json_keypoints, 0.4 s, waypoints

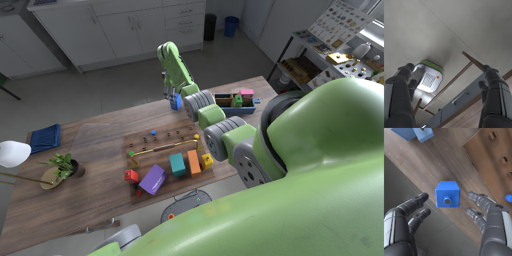R 669 -245 126, 1 0 -100, -64 77 -1, 74, tips 18 -45 146, 18 45 146, -18 45 146, -18 -45 146. L 63 598 124, 0 0 -100, 89 45 0, 126, tips 18 74 147, 18 -74 147, -18 -74 147, -18 74 147. Base. Head -30 60. Camera 91 -32 772, 43 -25 -87, -50 -87 0
{"right": {"points": [667.8, -244.8, 246.5, 698.9, -281.2, 126.8, 638.5, -209.0, 126.2], "thumb": [18.3, -45.1, 146.2], "index": [18.4, 45.0, 146.5], "middle": [-18.4, 45.0, 146.4], "ring": [-18.4, -45.3, 146.2]}, "left": {"points": [63.4, 597.7, 244.1, 128.7, 630.6, 124.1, -1.8, 564.8, 124.1], "thumb": [18.4, 74.0, 146.6], "index": [18.4, -74.1, 146.5], "middle": [-18.4, -74.1, 146.5], "ring": [-18.4, 74.1, 146.5]}, "base": [0.0, 0.0, 0.000], "head": [-0.523, 1.047]}

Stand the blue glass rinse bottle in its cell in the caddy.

{"right": {"points": [668.6, -247.6, 246.5, 699.7, -284.0, 126.8, 639.2, -211.7, 126.2], "thumb": [18.3, -44.6, 146.2], "index": [18.4, 45.3, 146.5], "middle": [-18.4, 45.3, 146.4], "ring": [-18.4, -45.9, 146.1]}, "left": {"points": [63.7, 597.8, 244.0, 129.0, 630.6, 124.0, -1.5, 564.9, 124.0]}, "base": [0.1, 0.0, 0.000], "head": [-0.520, 1.040]}
